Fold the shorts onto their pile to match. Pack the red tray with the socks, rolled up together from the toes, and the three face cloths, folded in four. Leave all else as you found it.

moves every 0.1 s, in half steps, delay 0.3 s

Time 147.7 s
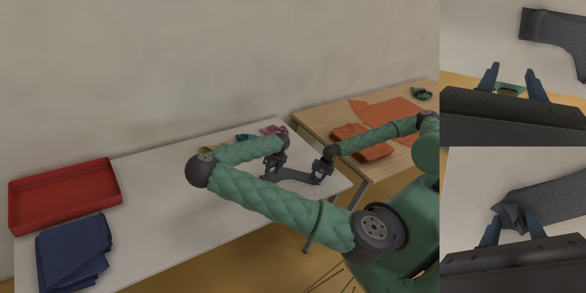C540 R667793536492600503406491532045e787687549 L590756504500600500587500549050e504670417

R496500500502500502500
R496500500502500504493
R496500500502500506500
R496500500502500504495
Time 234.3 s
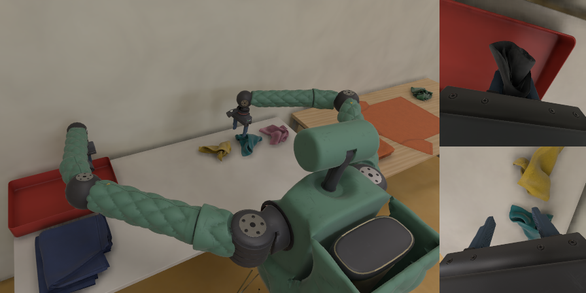C540 R551744572499600500436500577070e676670552 L357767510500600500587500549026e412683398

L506536502e517530540
L508532502502500500500
L512528504502500498500
L512522506
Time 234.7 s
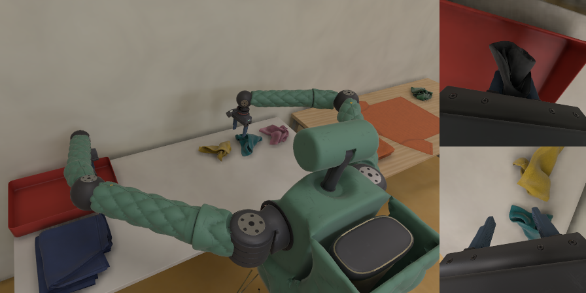C540 R551744572500600500436500577070e676670552 L357780511500600500587500549026e414688401

L514520506502500496500
L514518504502500496500
L514512504504500496500
L514508504504500496500
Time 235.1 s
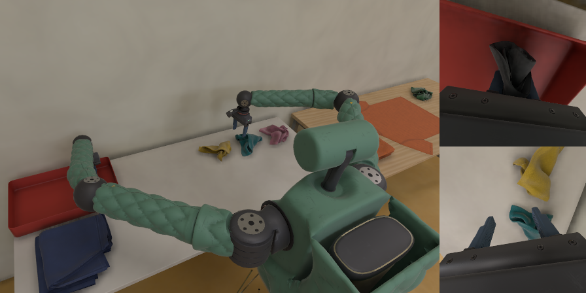C540 R551744572500600500436500577070e676670552 L359787512501600501587499549026e415692403

L512504502502500494500
L510504502502500494500
L510502502502500496500
L508500502502500498500
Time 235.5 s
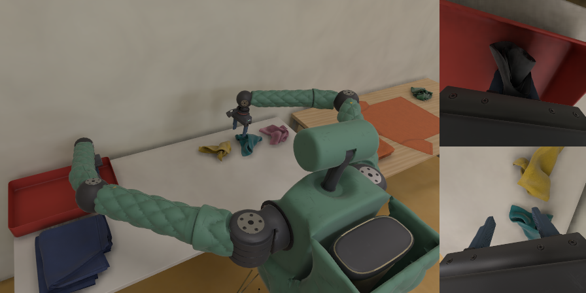C540 R551744572499600500436500577070e676670552 L361791514504600503587495549026e415694404

hold
hold
hold
L504500498500500500513
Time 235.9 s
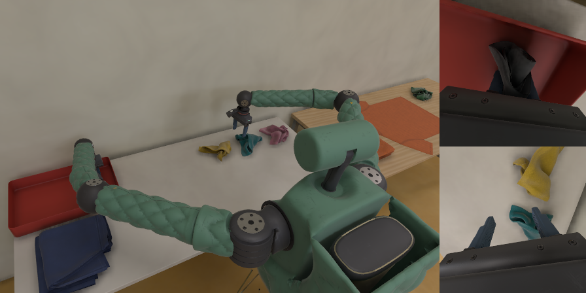C540 R551744572499600500436500577070e676670552 L362792514507600504587492549026e415696404

hold
hold
hold
L502500498500500500514
hold
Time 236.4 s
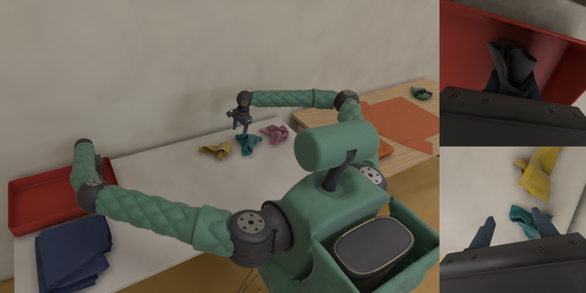C540 R551744572499600500436500577070e676670552 L363792514507600504587492549039e415696404

L500500498500500500512
hold
L500500496500500500510
hold
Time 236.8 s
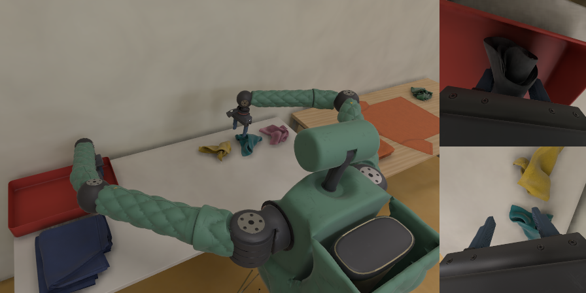C540 R551744572499600500436500577070e676670552 L363791514507600504587492549062e415696404

L502500496500500500508
hold
L500500496500500502505
hold
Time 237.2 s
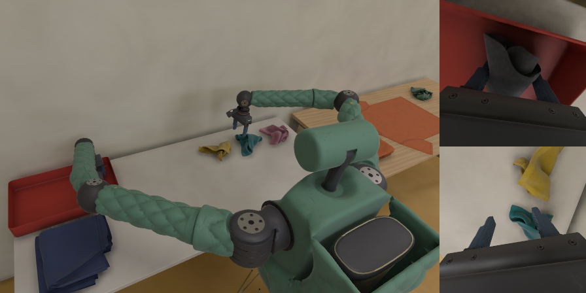C540 R551744572499600500436500577070e676670552 L362791514506600504587493549081e415696404

L500498498498500500500
L502498498498500500500
L502490498498500502500
L502474496498500504500
